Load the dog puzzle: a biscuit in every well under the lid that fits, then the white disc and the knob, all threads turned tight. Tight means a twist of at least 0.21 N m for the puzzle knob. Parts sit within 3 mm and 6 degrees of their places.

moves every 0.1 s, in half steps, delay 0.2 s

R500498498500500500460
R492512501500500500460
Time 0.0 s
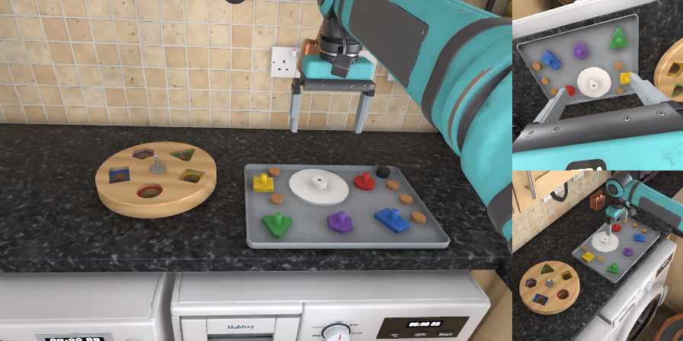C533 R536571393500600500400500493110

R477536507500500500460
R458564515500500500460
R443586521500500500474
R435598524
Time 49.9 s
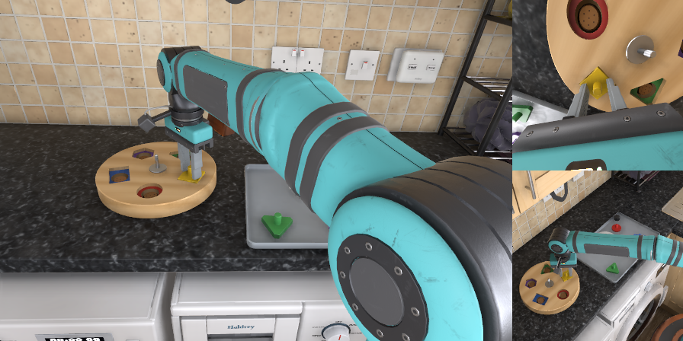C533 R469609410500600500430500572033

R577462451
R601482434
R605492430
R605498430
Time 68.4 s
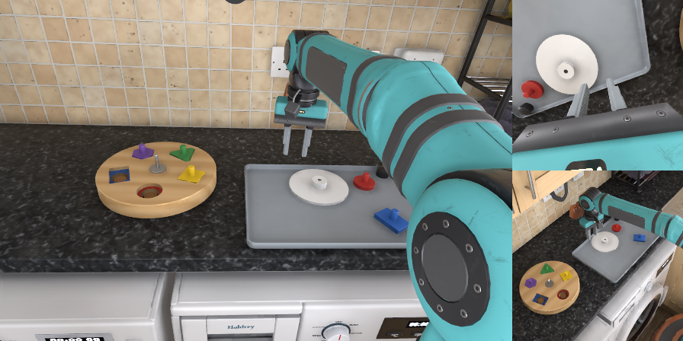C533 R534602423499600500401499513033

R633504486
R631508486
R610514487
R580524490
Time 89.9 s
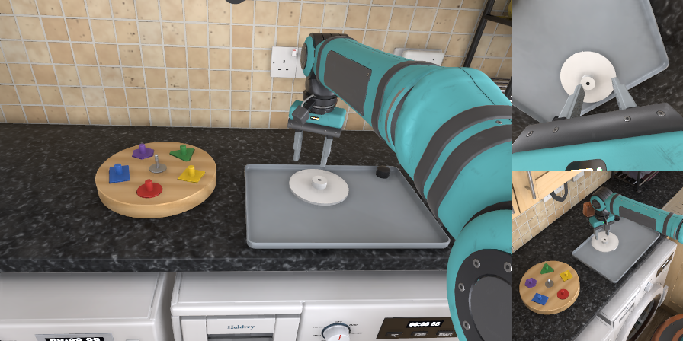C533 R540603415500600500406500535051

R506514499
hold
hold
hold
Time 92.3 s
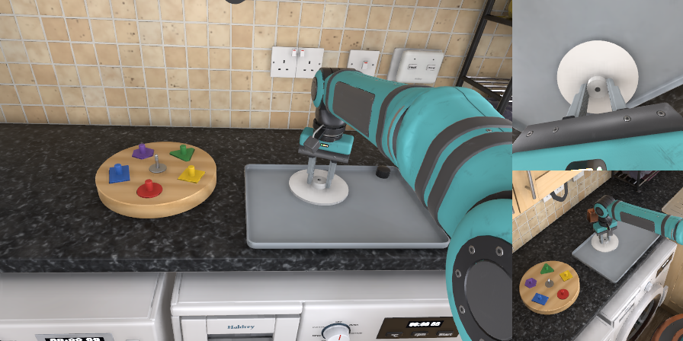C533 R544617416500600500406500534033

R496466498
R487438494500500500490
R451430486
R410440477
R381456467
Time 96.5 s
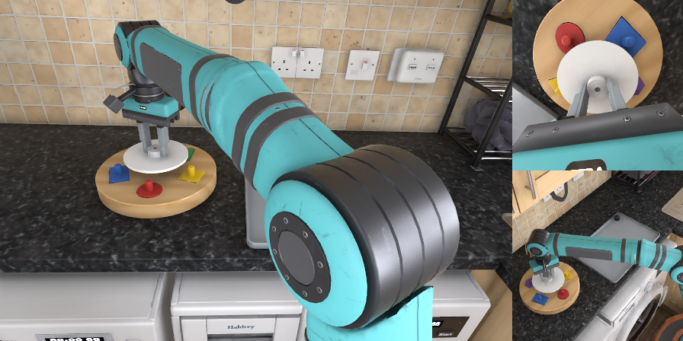C533 R449601416500600500406500535033

R502510498
R502510498
R502510498
R502512498
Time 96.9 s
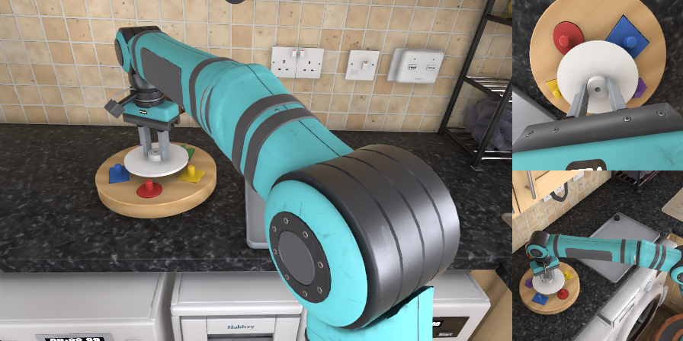C533 R449603416500600500406500535033

R502510498
R502510498
R502510498
R502510498
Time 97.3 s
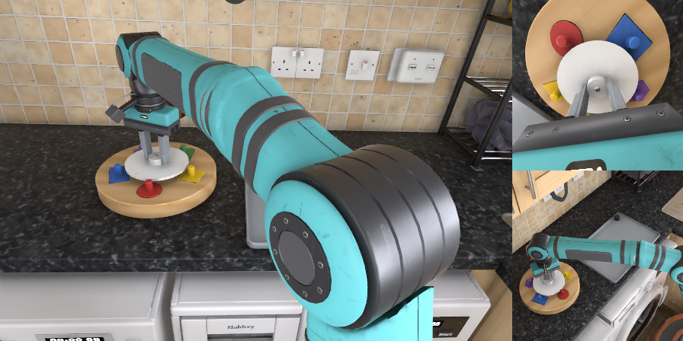C533 R449606416500600500406500535033

R502508498
hold
hold
hold
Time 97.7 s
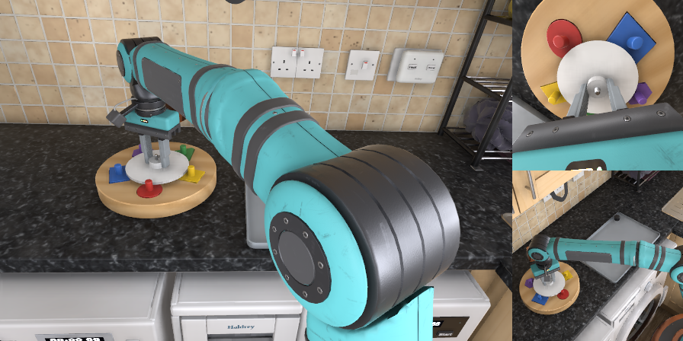C533 R449608416500600500406500535033

R502498498500500500510
hold
hold
hold
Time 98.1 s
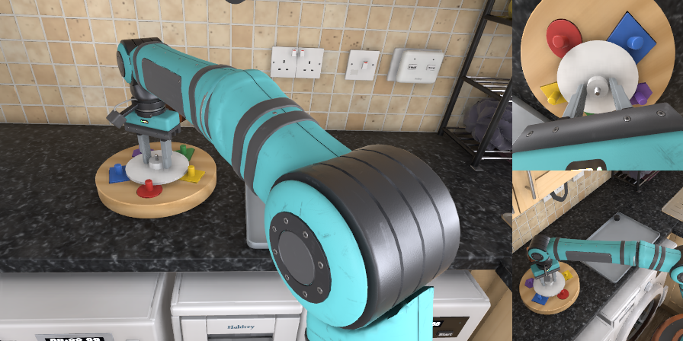C533 R449608416500600500406500535043

R502486498
R502458498
R519438496502498500500
R560444491502494500500
R601464484500492500500
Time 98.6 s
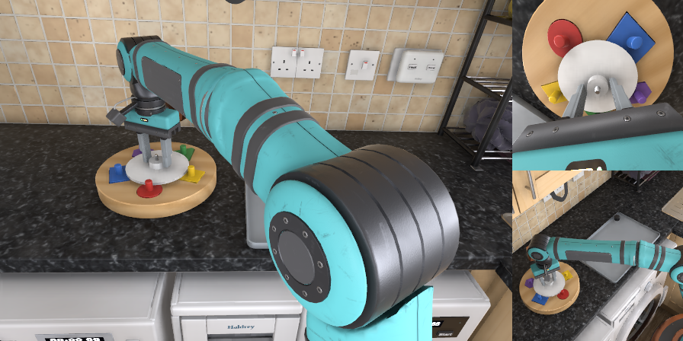C533 R449604416500600500406500534043

R624486475500490500500
R629498470500488500500
R629504468500486500500
R630504472500486500500
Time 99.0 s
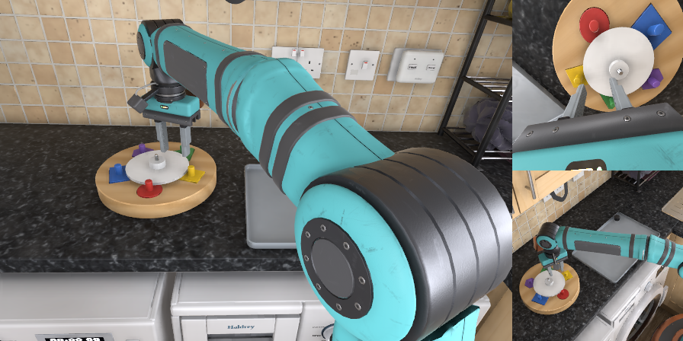C533 R465599413500600500404500530043

R632504478500486500500
R633502486500486500500
R634502494500486500500
R632502504500484498500
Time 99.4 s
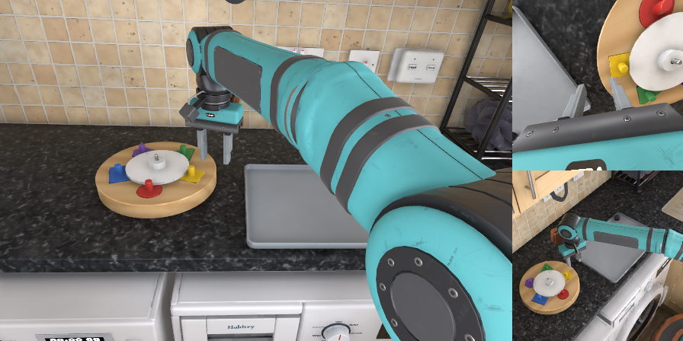C533 R491600409499600500402499520043

R632502510500484498500
R631502518500484498500
R632502524500486498500
R632502528500484498500
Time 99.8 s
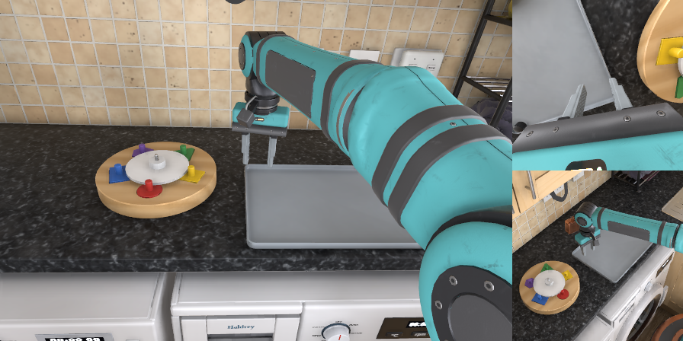C533 R512601410500600500401500511043

R629502532500484498500
R627502534500484500500
R627502536500486500500
R626502538500486500500
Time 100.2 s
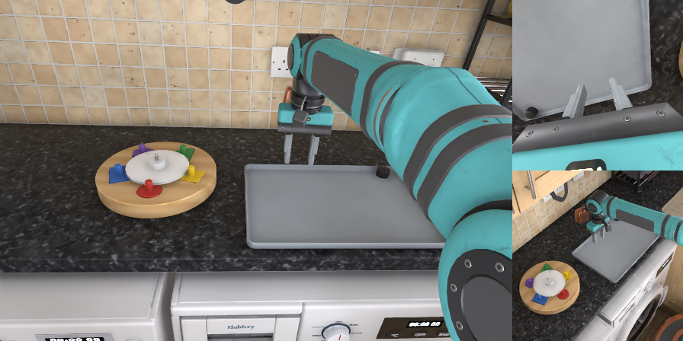C533 R535602416500600500400500502043

R626502538502486498500
R626502538502486498500
R626500538500486498500
R625502535500486498500
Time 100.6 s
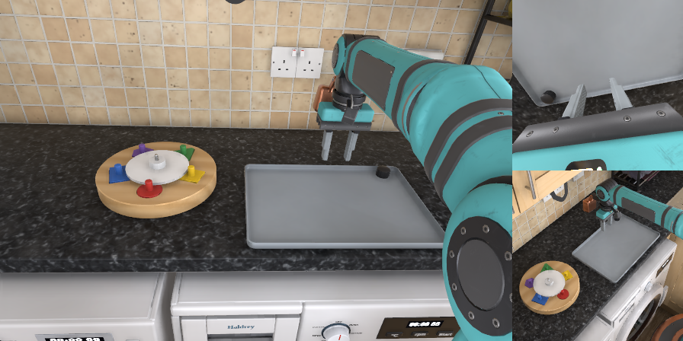C533 R560602424499600500400499492043

R621506533500486498500
R605512527500488498500
R576522517500492498500
R543528509500494498500
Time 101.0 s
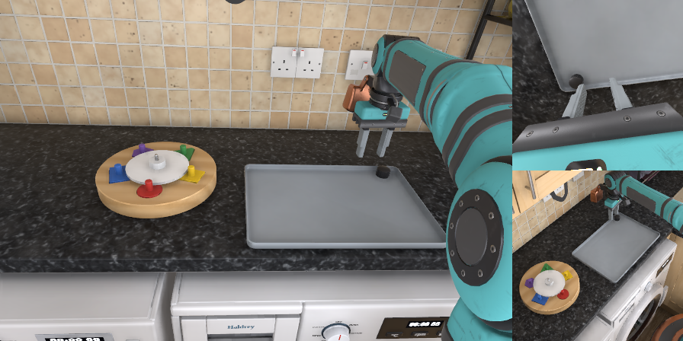C533 R580603429499600500401499484043

R518518502
hold
R498500498
hold
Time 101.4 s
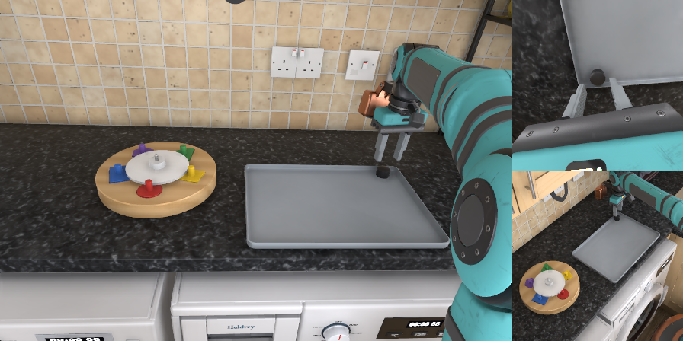C533 R588608432500600500402500481043

hold
hold
hold
R496498498
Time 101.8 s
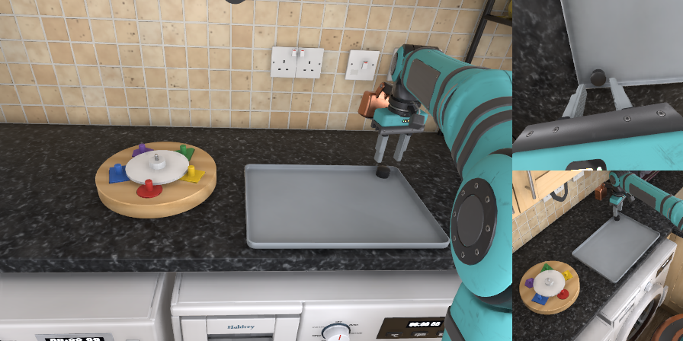C533 R588608431500600500402500481043

hold
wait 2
R498520498
R498544498
R498554500
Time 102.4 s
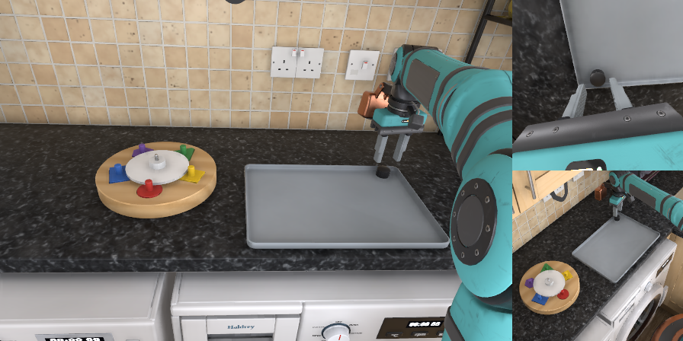C533 R588608431500600500402500481043

R498548500
R498528498
hold
hold
